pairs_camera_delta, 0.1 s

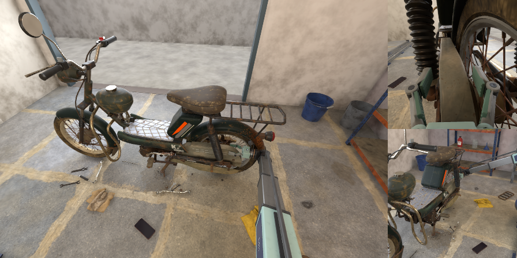R 262 142 1275, -96 -18 20, 27 -63 73, 70. Base. Head 3 41. Camera 1358, 0 -75 -66

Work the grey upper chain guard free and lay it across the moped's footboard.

position x=-13 y=-1 z=+1 rotation rx=+0.0 ry=-0.4 rz=-0.3 | base forward=+0 left=+0 turn_left=+0.0
